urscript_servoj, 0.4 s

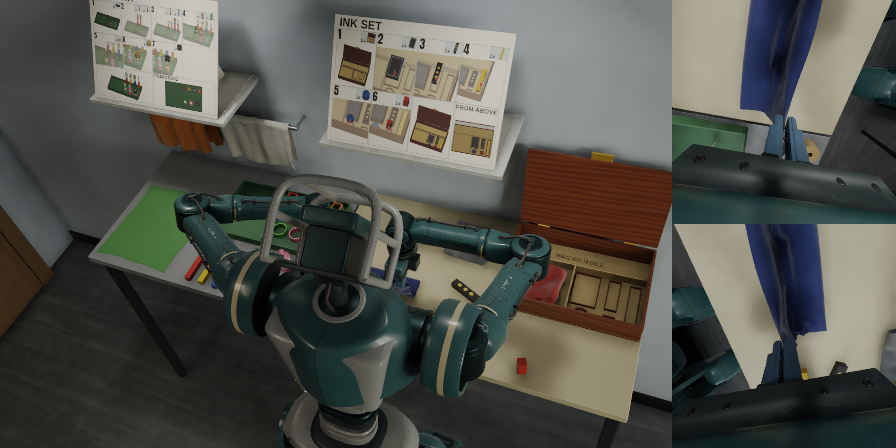R joints 78 15 -92 106 81 -85 2, 352 21 101, -5 6 -100, 100 -2 -6, 2. L joints 85 60 -100 124 84 -78 -26, 353 220 100, -6 -5 -100, -100 0 6, 6. Torso joints 429. Base. Camera -568 -419 1512, 56 36 -75, 39 -91 -15
servoj([1.3615, 0.2660, -1.6001, 1.8451, 1.4073, -1.4869, 0.0372]) # right
rq_move(250) # right
servoj([1.4880, 1.0483, -1.7502, 2.1564, 1.4706, -1.3629, -0.4581]) # left
rq_move(242) # left
set_torso([0.429])
set_base([0.000, 0.000, 0.0000])

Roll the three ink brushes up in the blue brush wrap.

servoj([1.3751, 0.2625, -1.5803, 1.8097, 1.4413, -1.5025, -0.0071]) # right
rq_move(245) # right
servoj([1.5046, 1.0308, -1.7312, 2.1200, 1.5176, -1.3900, -0.4831]) # left
rq_move(244) # left
